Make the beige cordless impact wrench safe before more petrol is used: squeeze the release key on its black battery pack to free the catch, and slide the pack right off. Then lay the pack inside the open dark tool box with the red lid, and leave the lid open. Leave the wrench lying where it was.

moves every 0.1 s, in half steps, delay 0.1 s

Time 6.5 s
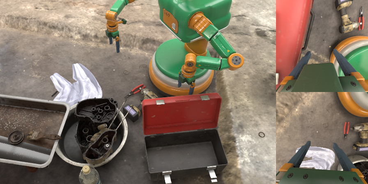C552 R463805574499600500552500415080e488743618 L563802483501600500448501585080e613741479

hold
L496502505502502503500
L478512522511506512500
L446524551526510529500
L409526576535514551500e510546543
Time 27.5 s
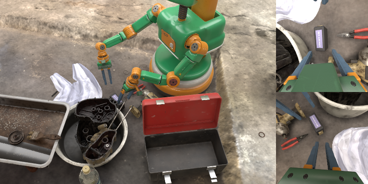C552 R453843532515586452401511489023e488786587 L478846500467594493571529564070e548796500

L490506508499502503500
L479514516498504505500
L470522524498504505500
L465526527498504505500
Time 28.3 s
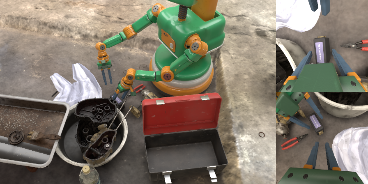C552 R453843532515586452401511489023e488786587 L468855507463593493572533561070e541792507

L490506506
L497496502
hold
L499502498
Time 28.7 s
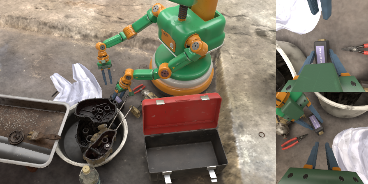C552 R453843532515586452401511489023e488786587 L466856509464593494572532561050e537789510

L499502498497500504500
hold
L499504498
hold
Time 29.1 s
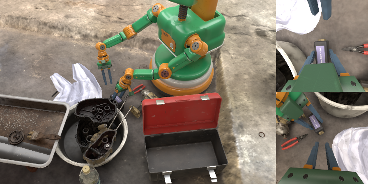C552 R453843532515586452401511489023e488786587 L466856509463593494572533561049e537789509

Le500498491
Le496492481
Le496488477
L500504500e495488480
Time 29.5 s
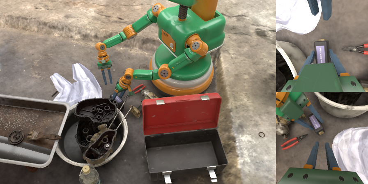C552 R453843532515586452401511489023e488786587 L466856509463593494572533561049e537788508

L500506500e495486482
Le493484483
Le492482486
Le491482489
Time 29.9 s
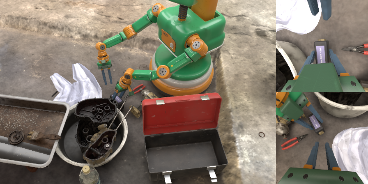C552 R453843532515586452401511489023e488786587 L466856508463593493572533561049e535784503

L504490500501500502500
L512466500503498501500
L527434499504494500500
L543410499506488499500e523470427
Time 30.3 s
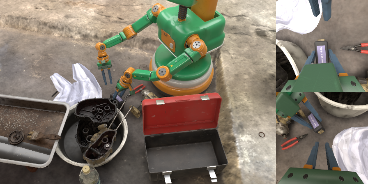C552 R453843532515586452401511489023e488787587 L467851509463593495571532563045e535782498

L553400496508484498500
L553398493507484496500
L552398491507484496500
L550398488507482496500
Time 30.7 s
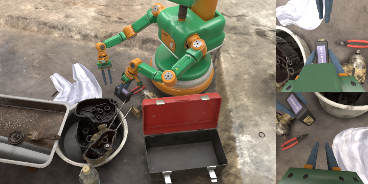C552 R453843532515586452401511489023e488786587 L477831508466594495564527572044e540775484

L550398483506480494500e513452465
L549398482505480493500e510442469
L549398477503480494500
L548398471501478493500
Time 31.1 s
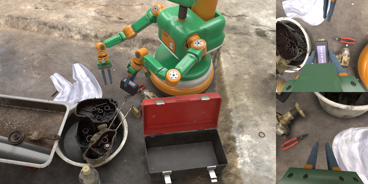C552 R453843532515586452401511489023e488786587 L487810505470595495554521581044e543765477

Re498500497 L545398466501478493500e514426481
L546398463498476492500e522404483
L546402456498474492500e532402487
L545404450496472493500e537410493
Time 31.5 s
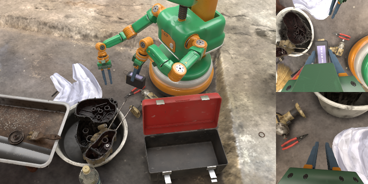C552 R453843532515586452401511489023e488787587 L497789498476597491541518589044e547750472

L544406443493472492500e539416501
L545408436491470491500e542420509
L545414429491470491500e544428512
L544422423490468494500e543438515
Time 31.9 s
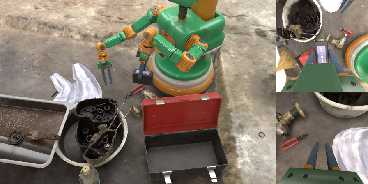C552 R453843532515586452401511489023e488787587 L505770486484597484523519595044e555733472

L545434413486468496500e540448514
L547446403484466495500e533466509
L548460398486468496500e529488498
L550480397487470498500e526504490
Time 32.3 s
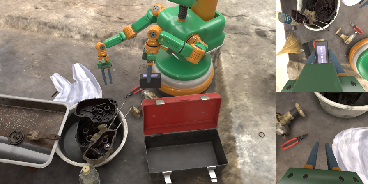C552 R453843532515586452401511489023e488786587 L514758467493596474502526596044e563722475

L550506397488472500500e532518480
L549526399488476500500e536526475
L548544409491480500500
L548556418495484503500
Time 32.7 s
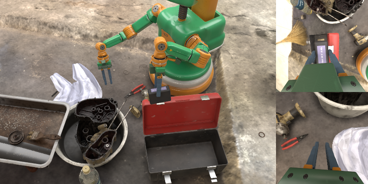C552 R453843532515586452401511489023e488786587 L524761446498594467485533593044e570725471

L547568428497488504500
L548576434500490504500
L546580442503492505500
L544584448505494504500
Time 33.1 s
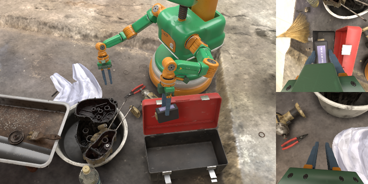C552 R453843532515586452401511489023e488786587 L533777431497594466475532591044e580735465

L545588454507496505500
L546590459507498505500
L546592463507498505500
L543592467508500507500
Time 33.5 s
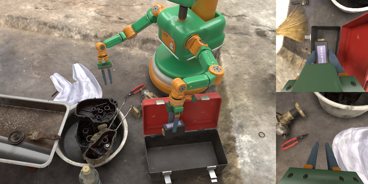C552 R453843532515586452401511489023e488786587 L542796421493596471472526592044e588745464

L540584473508500507500
L536572478507500505500
L528556484506502503500
L522540490505502502500
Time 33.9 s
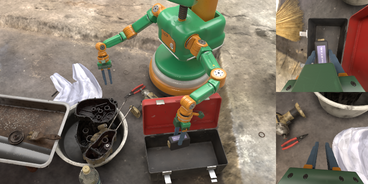C552 R453843532515586452401511489023e488786587 L550815414488597478471518594044e593752464

L513522495
L508510498
L503502501500500500500
hold
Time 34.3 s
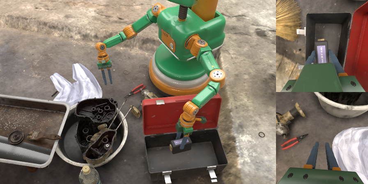C552 R453843532515586452401511489023e488786587 L552818414488597479472517594044e593752464

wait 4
L501494502
hold
hold
hold
L499526498500492500500
Re498500497 L496562497500484500500e471506493
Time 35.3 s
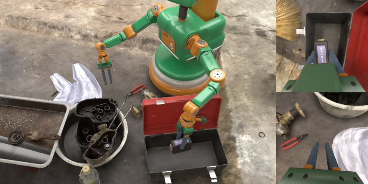C552 R453843532515586452401511489023e488786587 L552818414488597480471516594044e593753464

L494590501501478497500
L490596508501476497500
L488598516501476497500
L486588517500478500500
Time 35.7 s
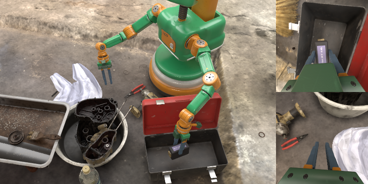C552 R453843532515586452401511489023e488787587 L551836414492597479459516590044e585756462

L488568516500482500500
L493546513500488500500
L496526509500492500500
L497514506
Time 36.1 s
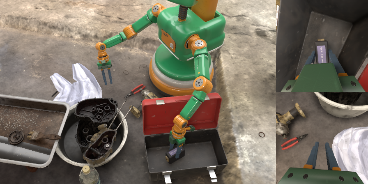C552 R453843532515586452401511489023e488787587 L549851416495597478448517584044e577763463

L499504503499498498500
L500504504
L500504504502500499500
hold
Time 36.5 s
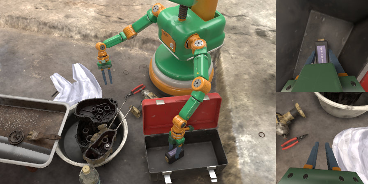C552 R453843532515586452401511489023e488786587 L548853417495597477446517582044e576764463

hold
L499506503502500499516
hold
L501504502
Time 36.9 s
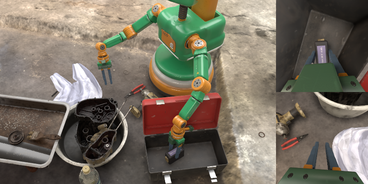C552 R453843532515586452401511489023e488787587 L548854417495597478446516582060e575765463

hold
L503496501
L503484498500504500500
L506468494500508500500
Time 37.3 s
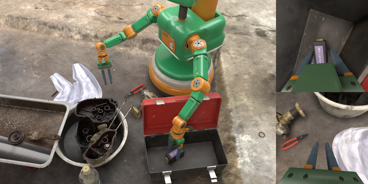C552 R453843532515586452401511489023e488787587 L548853417496597478446516583060e575765463

L509438488498514501500
L514414483498518501500
L514400483498522501500
L513400486498524501500
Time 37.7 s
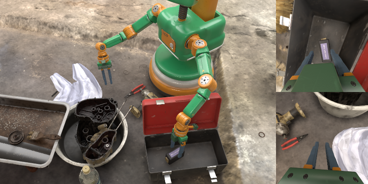C552 R453843532515586452401511489023e488787587 L550840414493597478455516588060e582759462

Re502500499 L510410494498522501500e534468504
L507424501500518500500
L504442503500514500500
L502458503500510500500
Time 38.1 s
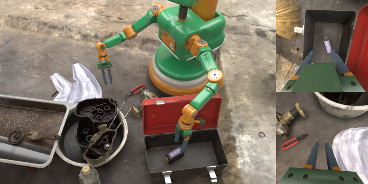C552 R453843532515586452401511489023e488787587 L552822413489597479468516593060e591753463

L502476503
hold
hold
hold
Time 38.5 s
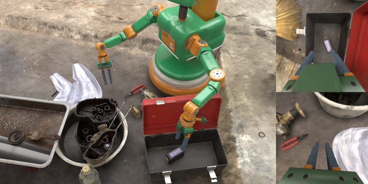C552 R453843532515586452401511489023e488787587 L552818414488597480471516594060e593752464

hold
hold
hold
hold
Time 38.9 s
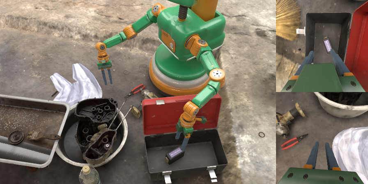C552 R453843532515586452401511489023e488787587 L552818414488597480471516594060e592752464

hold
hold
hold
hold
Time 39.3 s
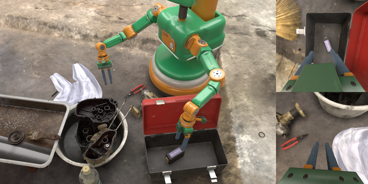C552 R453843532515586452401511489023e488787587 L552818414488597480471516594060e592752464

done
